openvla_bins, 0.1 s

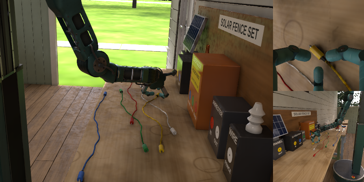R 101 11 1397, 16 57 80, -29 81 -52, 30, tips 0 -23 137, 20 11 137, -20 11 137. Base. Camera 469, 5 -95 -32

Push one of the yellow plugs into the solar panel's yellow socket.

129 130 130 128 128 128 44 128 131 128 126 127 128 130 127 128 128 128 128
